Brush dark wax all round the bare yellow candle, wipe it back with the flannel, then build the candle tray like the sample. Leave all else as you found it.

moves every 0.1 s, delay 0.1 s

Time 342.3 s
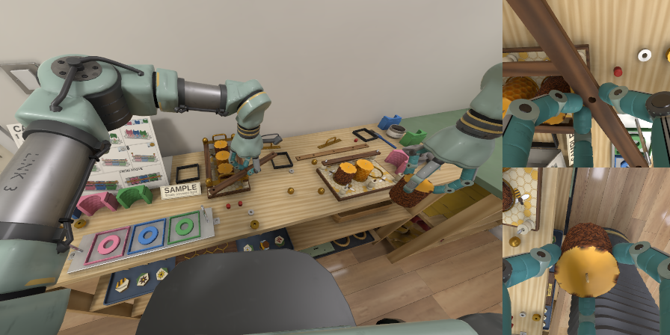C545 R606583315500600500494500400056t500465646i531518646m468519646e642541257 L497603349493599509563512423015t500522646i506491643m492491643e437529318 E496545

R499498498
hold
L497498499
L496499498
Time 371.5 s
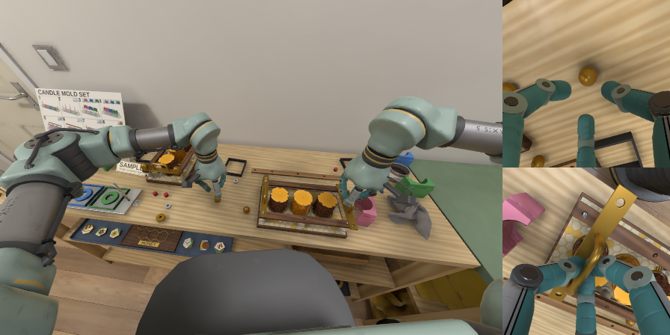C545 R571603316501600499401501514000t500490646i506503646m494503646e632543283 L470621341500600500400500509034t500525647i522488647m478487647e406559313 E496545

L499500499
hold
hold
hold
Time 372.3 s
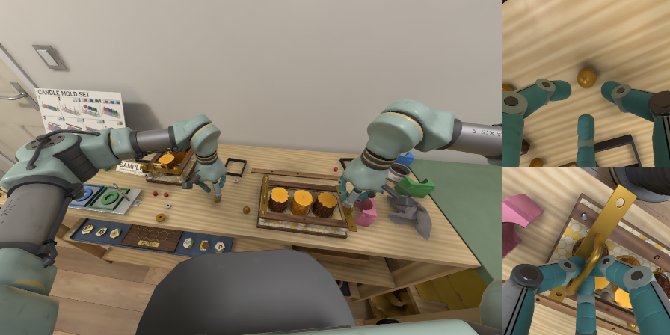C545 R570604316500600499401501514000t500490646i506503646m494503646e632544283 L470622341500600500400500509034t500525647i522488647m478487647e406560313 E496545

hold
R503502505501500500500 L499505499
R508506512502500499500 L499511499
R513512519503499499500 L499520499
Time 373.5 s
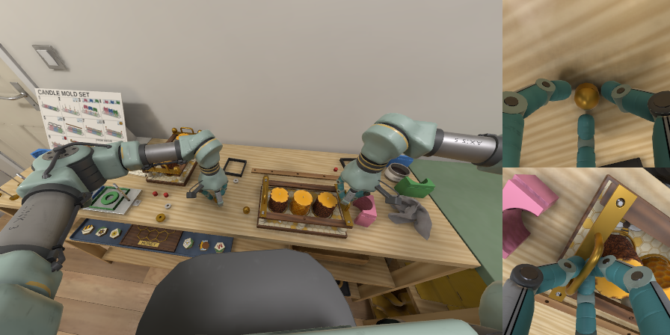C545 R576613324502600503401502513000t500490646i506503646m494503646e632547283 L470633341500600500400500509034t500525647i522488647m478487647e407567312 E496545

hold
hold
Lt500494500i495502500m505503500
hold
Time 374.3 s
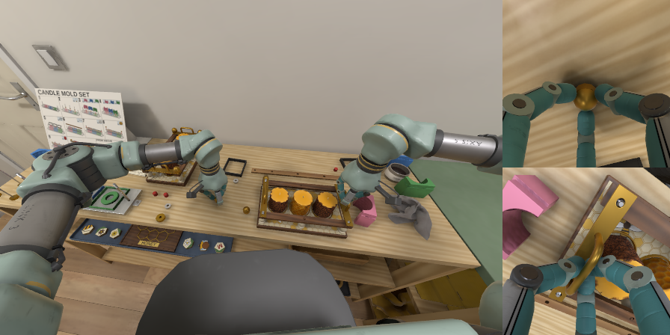C545 R576613324502600503401502513000t500490646i506503646m494503646e632547283 L470633341500600500400500509021t500518647i516490647m484491647e407567312 E496545

Lt500496498i496503498m503502498
Lt500493496i491505495m507504495
Lt500491496i490505495
Lt500492497
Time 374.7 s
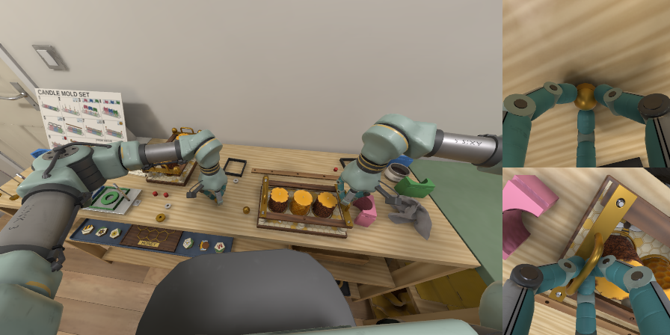C545 R576613324502600503401502513000t500490646i506503646m494503646e632547283 L470633341500600500400500509019t500517647i516491647m485491646e407567312 E496545

Lm507504497
R499498499 Li492506496
hold
hold
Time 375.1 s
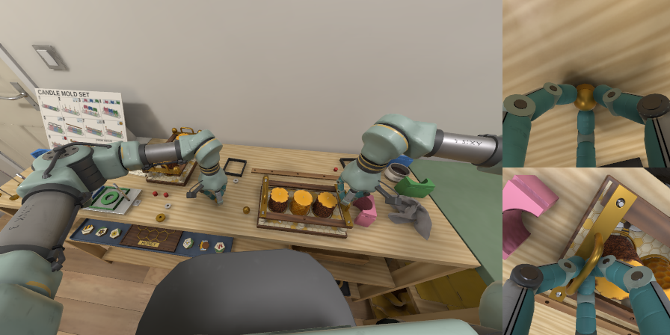C545 R576613324502600503401502513000t500490646i506503646m494503646e632547283 L470633341500600500400500509019t500516647i515490647m485491646e407567312 E496545

R499503499
R499506499
R499506499
hold
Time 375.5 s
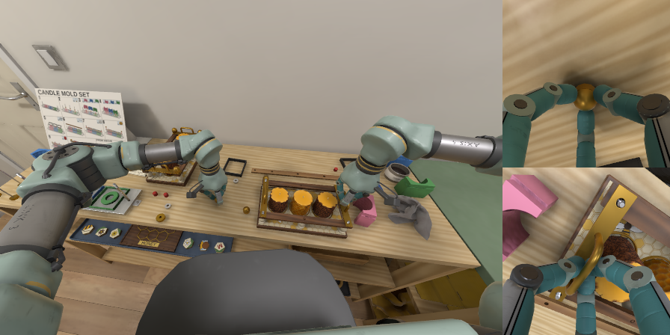C545 R576615324502600503401502513000t500490646i506503646m494503646e632548283 L470633341500600500400500509019t500517647i516490647m485491646e407567312 E496545

hold
hold
L499490499
Rt500500499i499500498m502500498 L498479499
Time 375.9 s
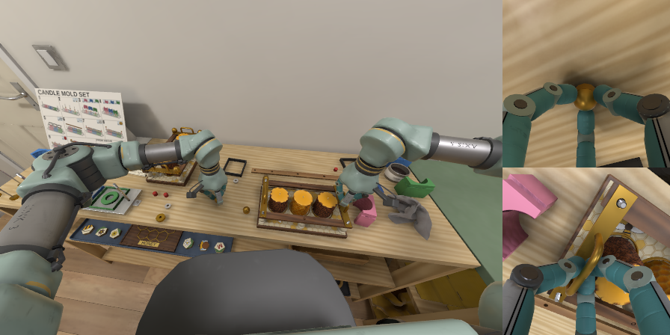C545 R576615324502600503401502513000t500491646i506503646m494503646e632548283 L470633341500600500400500509019t500517647i516490647m485491646e407567312 E496545

Rt500491500i509505500m492505500 L494462500
Rt500485501i515509501m485509501 L487449500
Rt500486501i514509501m485509501 L473439501t500492497i491507495m508505496
Rm490506501 L459435503t500491496i490508494m509506495
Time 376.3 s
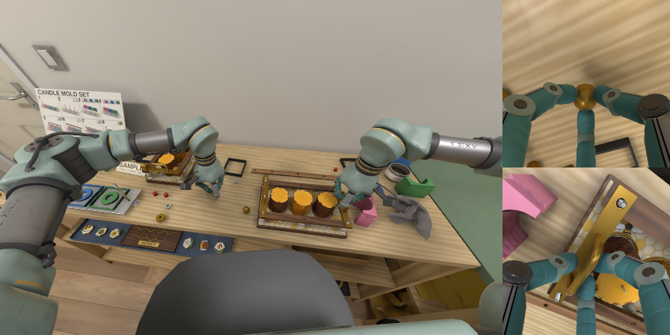C545 R576615324502600503401502513021t500480646i515509646m485509646e632548283 L468621341500600500400500509019t500516647i516490647m485491646e405561312 E496545

L449434504i489509494m510506495
R499497499 L445434504
R499490499 L444434504
R499481499 L445435504i488508494
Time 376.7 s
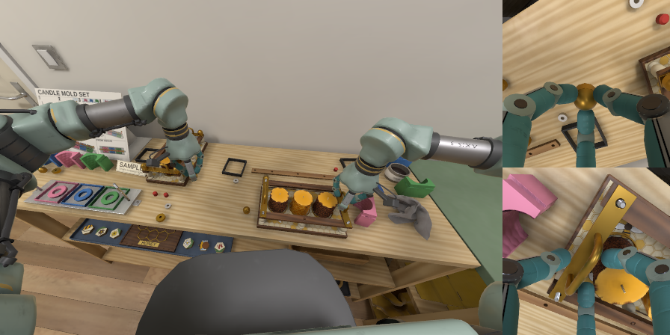C545 R576615324502600503401502513035t500475647i522513646m478513646e632548283 L452599343500600500400500509018t500516647i516491647m486492646e395547306 E496545

R499470499 L450442504500500499500
R497464500 L457454503
R485466509500501500500 L472477502
R469475520500503500500 L485499500
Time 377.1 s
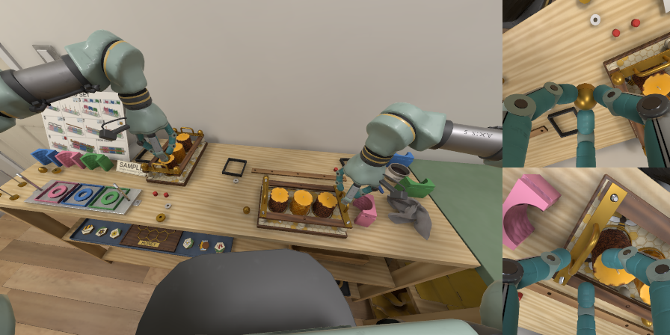C545 R575606325502600503401501513035t500474647i522513646m478513646e632545283 L436582345501600500400501509018t500516647i516491647m486492646e387534297 E496545

R452490532499504501500 L495508500
R441503541499505501500e448494558
R435511544499505501500
R432514545500506501500
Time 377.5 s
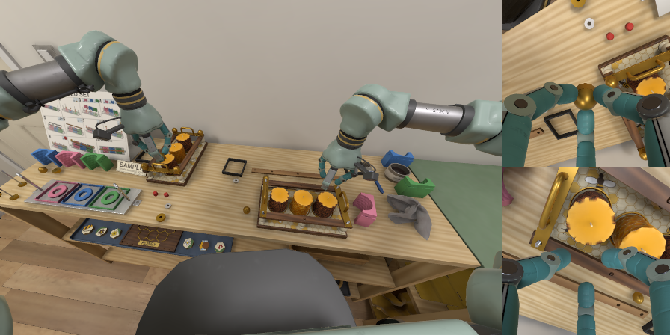C545 R558604338501600501402501519035t500474647i522513646m478513646e617541301 L434583346501600500400501509018t500516647i516491647m486492646e385535295 E496545

R432515544500506501500
R432515545500506501500
R432515545500506501500
R434516544500506501500
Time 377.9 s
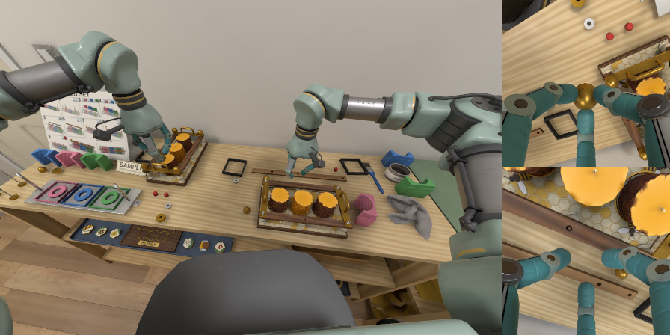C545 R538608351501600500403501525035t500474647i522513646m478513646e601543314 L434583345501600500400501509018t500516647i516491647m486492646e385535295 E496545

R444522537500505501500
R456528529
R474529517501502501500
R488525508
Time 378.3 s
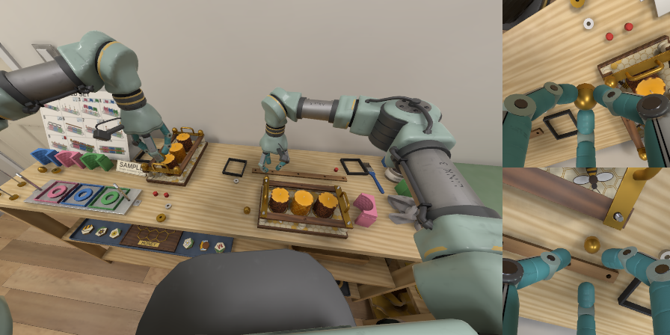C545 R520616364500600499405501530035t500474647i522513646m478513646e580548323 L434583345501600500400501509018t500516647i516491647m486492646e386535295 E496545

R498516502
R501508500
hold
Lt501490496m508506496
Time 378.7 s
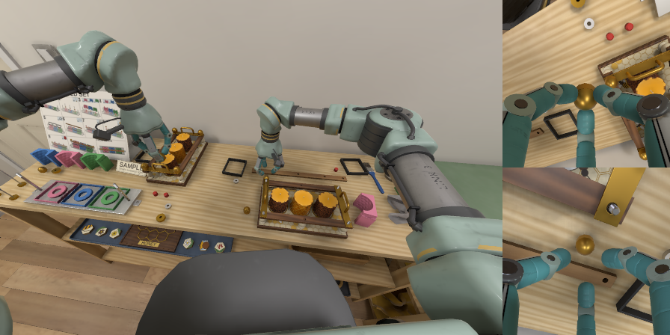C545 R518622365500600500405500530035t500474647i522513646m478513646e576553325 L434583345501600500400501509018t500516647i516491647m486492646e385535295 E496545

hold
hold
hold
hold
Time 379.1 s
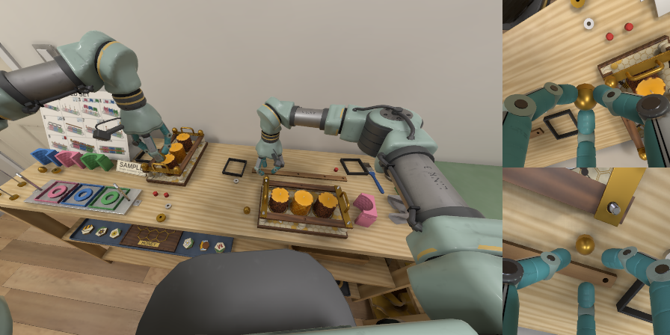C545 R518622365500600500405500530035t500474647i522513646m478513646e576553325 L434583345501600500400501509018t500516647i515491647m486492646e385535295 E496545

R502499498 L503499498
R503499498
hold
hold
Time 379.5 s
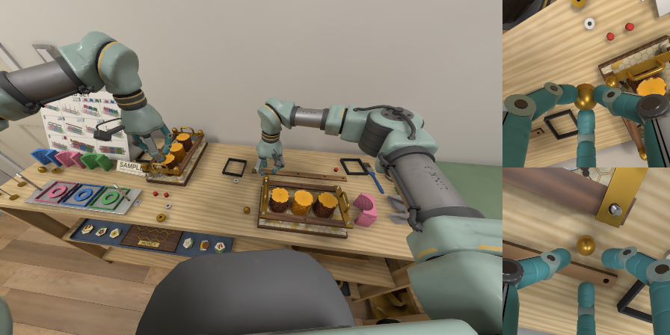C545 R519622365500600500405500530035t500474647i522513646m478513646e576553325 L435583345501600500400501509018t500516647i515491647m486492646e385535295 E496545

hold
R500504499 L501498499
R500511499
R500520499
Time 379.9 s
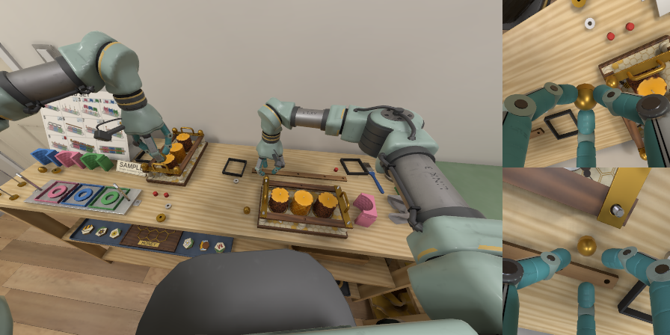C545 R519623365500600500405500530035t500474647i522513646m478513646e576554325 L435583345501600500400501509018t500516647i515491647m486492646e385535295 E496545

R501524499
R501523499
R501519499
R501512499500500500500
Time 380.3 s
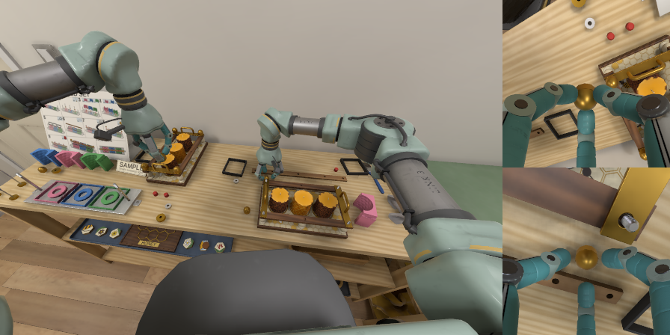C545 R519631365500600500405500530035t500474647i522513646m478513646e576558325 L435583345501600500400501509018t500516647i515491647m486492646e386535295 E496545

hold
hold
hold
hold
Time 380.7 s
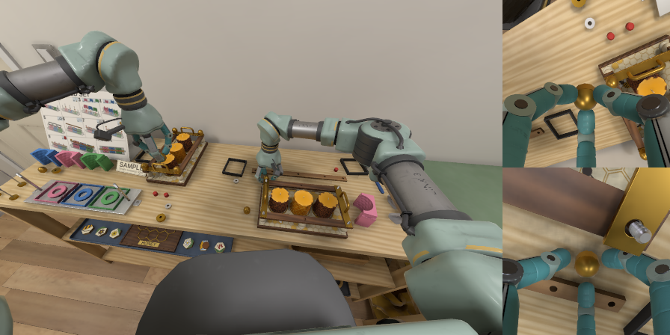C545 R519633365500600500405500530035t500474647i522513646m478513646e575561325 L435583345501600500400501509018t500516647i515491647m486492646e386535295 E496545

Rt500505500i497498500m504498500
hold
Rt500505500i497498500m504498500
Rt500505500i496498500m504498500
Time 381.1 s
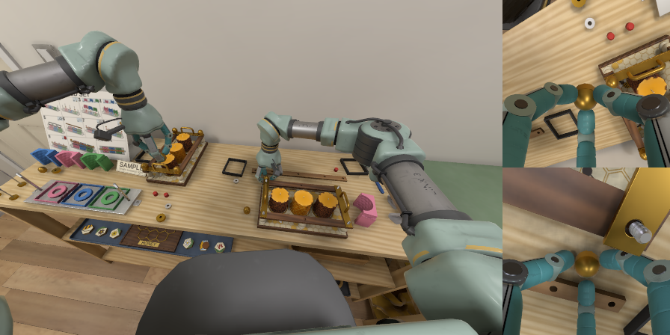C545 R519633365500600500405500530028t500479647i519512646m481511646e575561325 L435583345501600500400501509018t500516647i515491647m486492646e386535295 E496545

Rt500505500i496498500m504498500
Rt500505500i496498500m504498500
Rt500505500i496497500m504497500
Rt500502499i499499499m501499499
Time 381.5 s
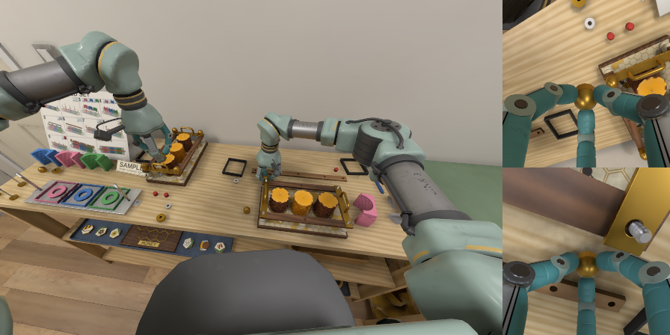C545 R519633365500600500405500531020t500483647i516510647m484509647e575561325 L435583345501600500400501509018t500516647i515491647m486492646e385535295 E496545

Rt500504497i494496497m505497497
Rt500508496i490494495m509494495 Lt501490495i489509494
Rt500509496i489493494m511494494
hold
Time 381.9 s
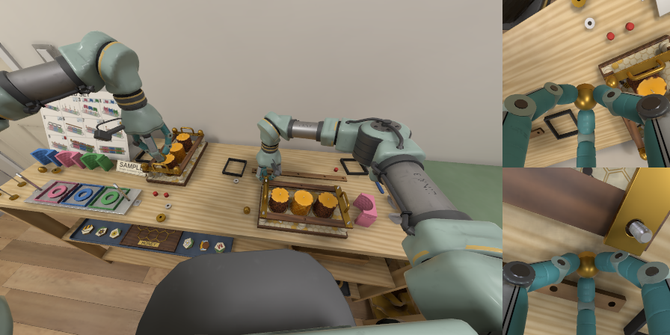C545 R519633365500600500405500531018t500484646i515509646m485508646e575561325 L435583345501600500400501509018t500516647i515491647m486492646e386535295 E496545

hold
R501490498 L509500496
R501479499m510495495 L519503492
R501462499 L535507487
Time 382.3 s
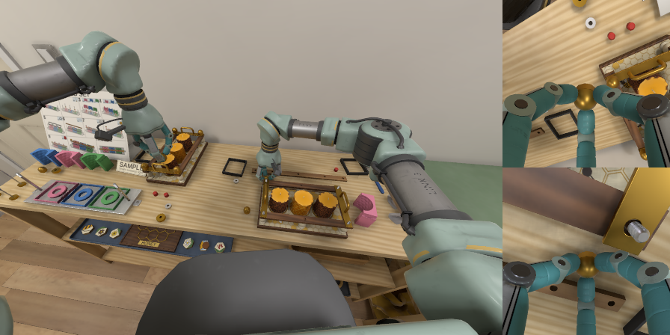C545 R519632365500600500405500530017t500484646i515509646m486508646e575560325 L436584345501600500400501509018t500516647i515491647m486492646e386535295 E496545

R501450499 L549511482500501501500
R502439498500498500500 L563515477
R504435497500493500500 L572517474
R509438495500481500500 L577519472500501500500
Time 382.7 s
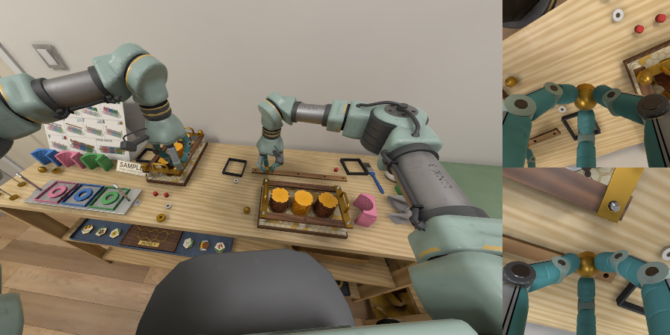C545 R519613365500600500404500528017t500484646i515509646m486508646e577548324 L455589338500600500400500510018t500516647i515491647m486492646e395538303 E496545

R514446493500469500500 L579519471
R519463492500459500500 L579518471500502499500
R521478491500453500500 L579519470
R522490490500450500500 L579519471
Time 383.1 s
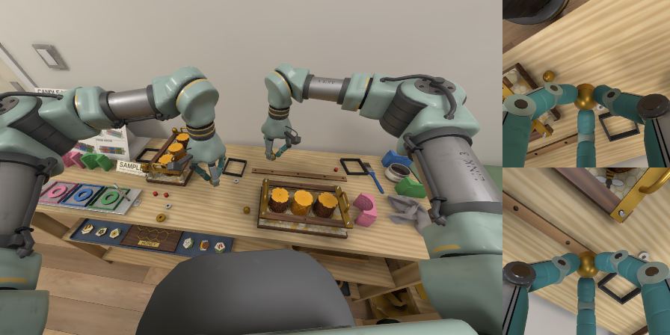C545 R523600364500600500400500495017t500484646i515509646m486508646e580538322 L478595330500600500401500511018t500516647i515491647m486492646e408542312 E496545

R522496490500449500500 L578519471500501500500
R522498490500450499500 L572517473500501500500
R522499490500450499500 L562515476
R522498490500450499500 L543515483
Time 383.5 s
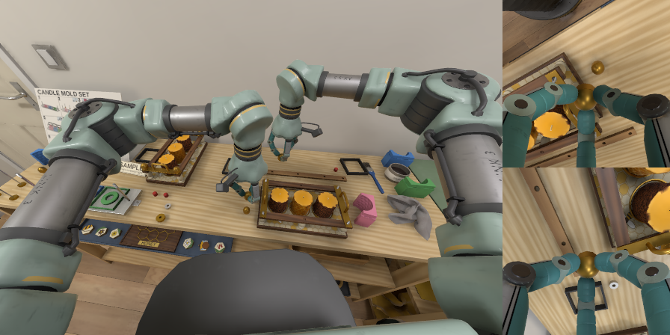C545 R530599360500600500419500441017t500484646i515509646m486508646e586535319 L502601320499600500401499512018t500516647i515491647m486492646e430547320 E496545

R521498490500449500500 L525516490
R521498490500449500500 L510512495
R520498490500449500500 L502506497500501499500
R521498490500450500500
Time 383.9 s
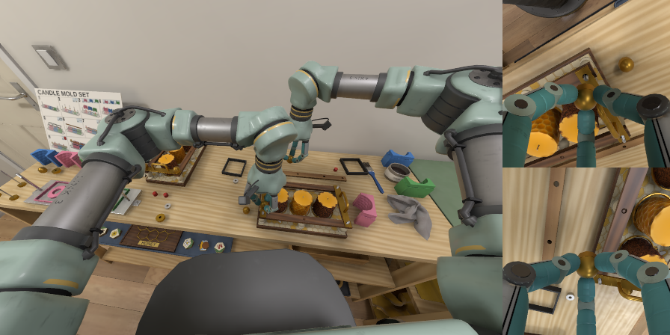C545 R538598358500600500465500406017t500484646i515509646m486508646e593533316 L511606317500600500401500512018t500516647i515491647m486492646e442552322 E496545

R521499490500450500500
R521499490500450499500
R521498490500449499500
R521498490500449499500
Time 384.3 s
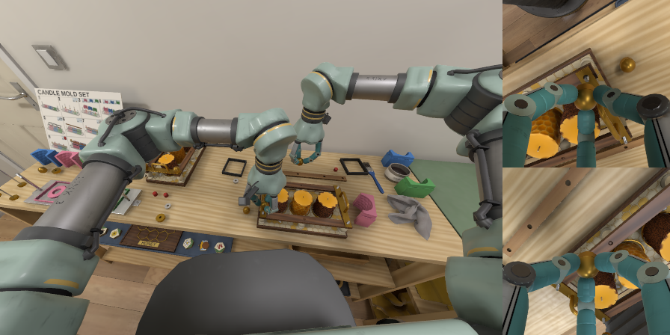C545 R545598355500600500522500402017t500484646i515509646m486508646e599531312 L511607317500600500401500513018t500516647i515491647m486492646e442552322 E496545

R521498490500449500500
R521498490500450500500
R521499490500450500500
R521498490500450500500
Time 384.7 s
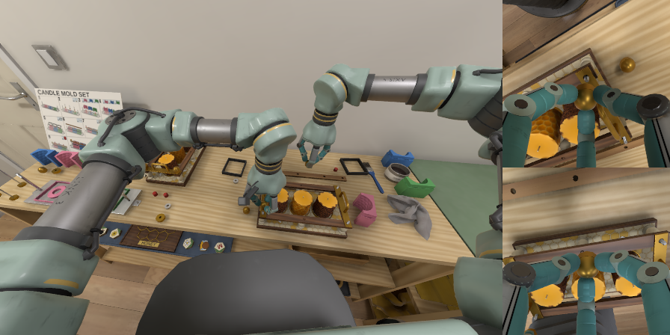C545 R552598352500600500572500430017t500484646i515509646m486508646e605530307 L511606317500600500401500513018t500516647i515491647m486492646e442552322 E496545

R521498490500449500500
R521498490500449500500
R521498491500449500500 Lt501490495i488509493m508505496
R521498490500449499500
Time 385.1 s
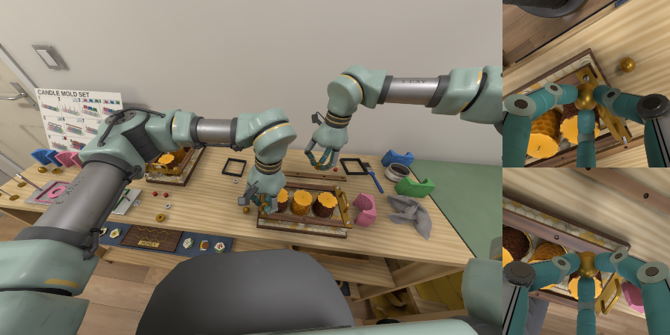C545 R559598349500600500598500481017t500484646i515509646m486508646e611529303 L511606317500600500401500513018t500516647i515491647m486492646e441552322 E496545

R521499490500449499500
R521498490500450500500
R521498490500450500500e512496486
R521498490500450500500
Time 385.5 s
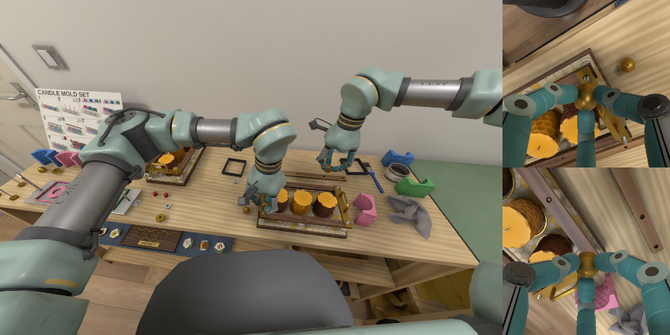C545 R568598345500600500590500544017t500484646i515509646m486508646e617528296 L511606317500600500401500513018t500516647i515491647m486491646e441552322 E496545

R521498490500449499500
R521498490500449500500
R521500491500450500500
R519506492500455500500
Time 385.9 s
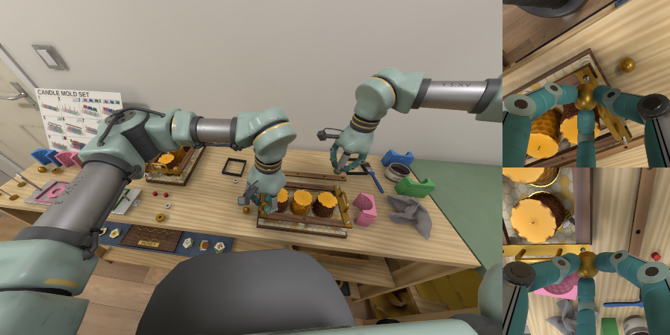C545 R574598343500600500556500583017t500484646i515509646m486508646e620527292 L511606317500600500401500513018t500516647i515491647m486491646e441552322 E496545

R516513493500461499500
R510519494500474499500
R505521496500486499500
R501515498
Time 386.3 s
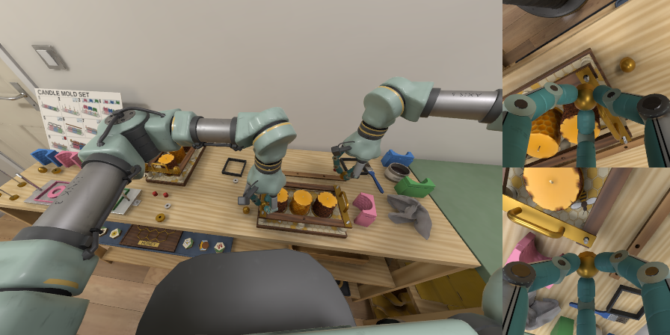C545 R579603341500600500519500598017t500484646i515509646m486508646e624529289 L511606317500600500401500513018t500516647i515491647m486491646e441552322 E496545

R500507498500498500500
hold
R499499498
hold
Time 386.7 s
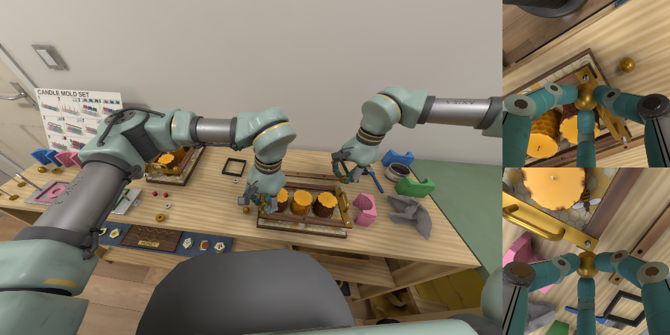C545 R580606341500600500516500599017t500484646i515509646m486508646e625531289 L511606317500600500401500513018t500516647i515491647m486491646e441552322 E496545

hold
hold
hold
R497498500 L498499499
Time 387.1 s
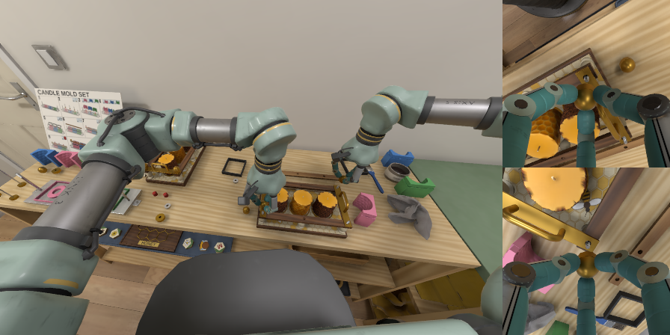C545 R579606341500600500516500599017t500484646i515509646m486508646e625531289 L511606317500600500401500513018t500516647i515491647m486491646e441552322 E496545

hold
hold
R498498499
hold
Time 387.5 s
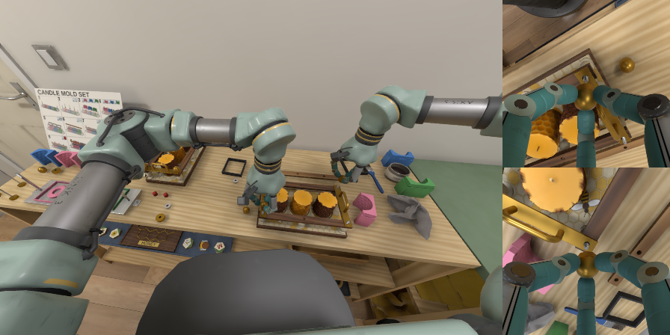C545 R579606341500600500516500599017t500484646i515509646m486508646e624531289 L511606317500600500401500513018t500516647i515491647m486491646e441552322 E496545

L499498499
hold
R499500498 L498501499
R498506498 L498506499
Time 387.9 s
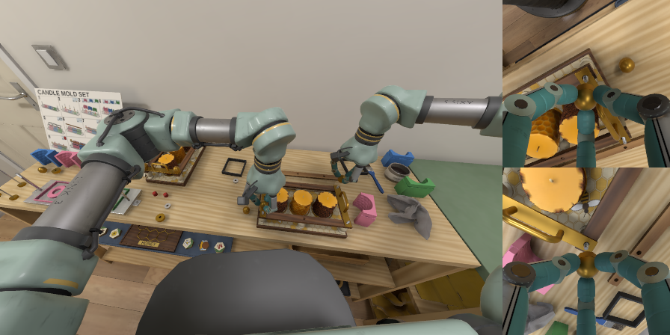C545 R579606341500600500516500599017t500484646i515509646m486508646e624531289 L511606317500600500401500513018t500516647i515491647m486491646e441552322 E496545

R498512498 L498512498
R498515498 L499515498
R498514498 L499515498
R499511498i490493494m509496496 L499512498
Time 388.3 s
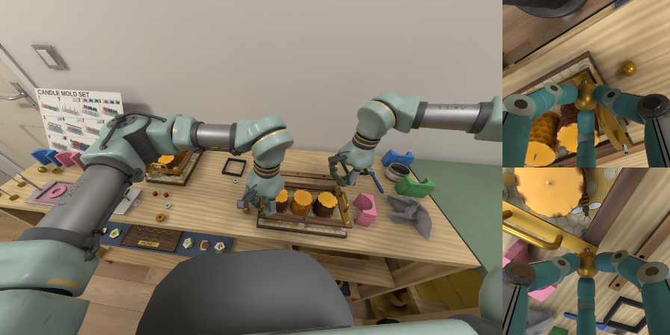C545 R578610341500600500516500599017t500484646i515509646m486508646e624533290 L511610317500600500401500513018t500516647i515491647m486491646e441554322 E496545

R500508498 L499508499
R501506499 L500506499
R501505500 L500505499
hold
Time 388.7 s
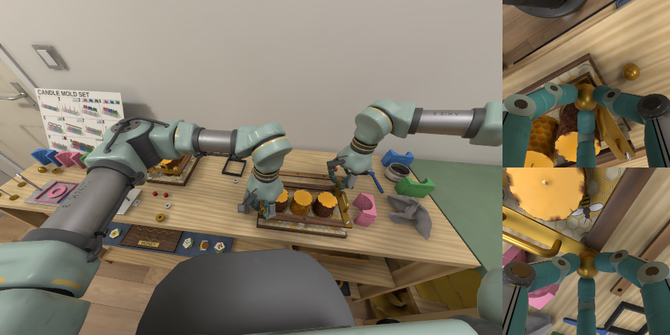C545 R579614341500600500516500599017t500485646i515509646m486509646e624535291 L511614317500600500401500513018t500516647i515491647m486491646e441557322 E496545

hold
hold
R499499500500501500500t500512494i486491492m513493493 L500500499500501500500t501487494i484511491m512507494
R499499500500508500500m514492493 L500500499500507500500t501486493i483512490m513508493
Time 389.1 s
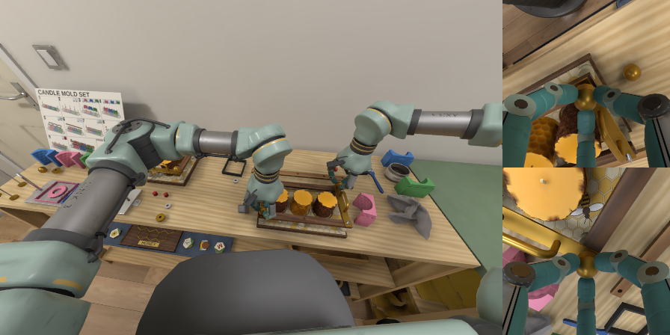C545 R579614341500600500516500599017t500484646i515509646m486509646e624535291 L511614317500600500401500513018t500516647i515491647m486492646e441558322 E496545

R499499500500516500500i485491491m514492492 L499500499500516500500t501486493m514508493
R499499499501530500500 L499500499500530500500t501486493
R499499499501543500500e500502501 L499500499500543500500
R499499499500556500500 L499500499500556500500
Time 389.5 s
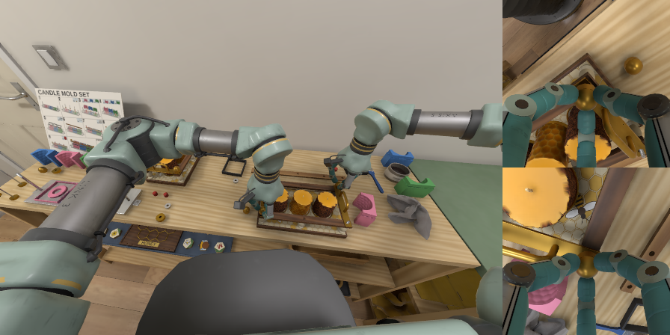C545 R579614341500600500537500593016t500485646i515508646m486508646e625536291 L511614317500600500406500534017t500516647i515491646m486492646e441556322 E496545

R499499500500565500500 L499500499500565500500
R500499500500570500500 L499500499500571500500
R500499499500572500500 L499500499500573500500
R500499499500573500500 L499499499500573500500
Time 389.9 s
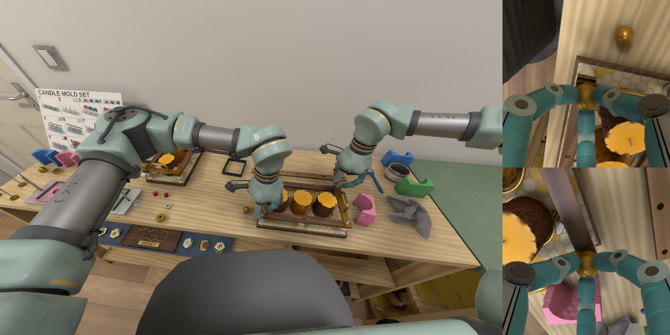C545 R579615341500600500589500545016t500484646i515508646m486508646e625537291 L511615317500600500452500588017t500516647i515491646m486492646e441551322 E496545

R500499499500574500500 L499499499500573500500
R500499499500574500500e500505501 L499499499500573500500
R500499499500574500500 L499499499500574500500
R500498499500573500500 L499499499500574500500
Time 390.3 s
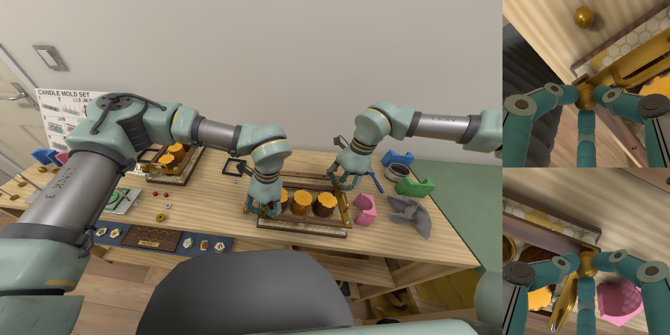C545 R579614341499600500589500454016t500484646i515508646m486508646e626540291 L511614317500600500543500590017t500516647i514491646m486492646e442542321 E496545

R500498499500573499500 L499499499500574500500
R500498499500573499500 L499499499501573500500
R500498498500574500500t500513493i485493492m513492493 L499499499501573500500
R500498498500574500500 L499499499501573500500
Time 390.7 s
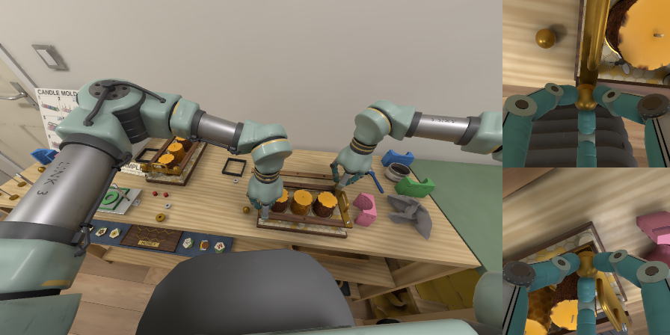C545 R579614341500600500525500403016t500485646i515508646m486508646e627543290 L511614317500600500596500528017t500516647i514491646m485492646e443537320 E496545

R500498498500574500500 L499499499500573500500
R500498498499574500500 L499499499500573500500t501486493i484513489m514506493
R499498498500573500500e499505502 L499499499500573500500
R499498498500573500500 L499499499500574500500
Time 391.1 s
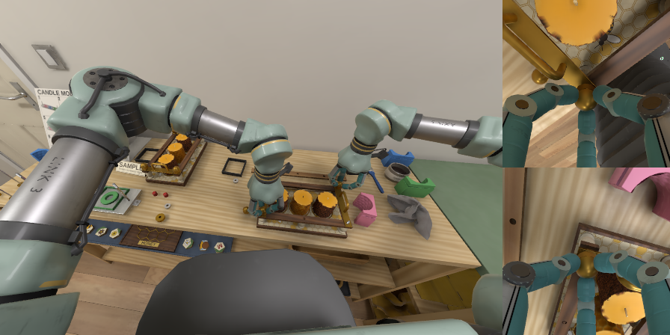C545 R579614341500600500444500417016t500485646i514509646m486508646e627546290 L511614317500600500585500448017t500516647i514491646m486492646e444533319 E496545

R499498498500573500500 L499498500500574499500
R499498498499574500500 L499498500500574499500
R499498498499574500500 L499498500500573499500
R499497498500573500500 L499498499500573500500
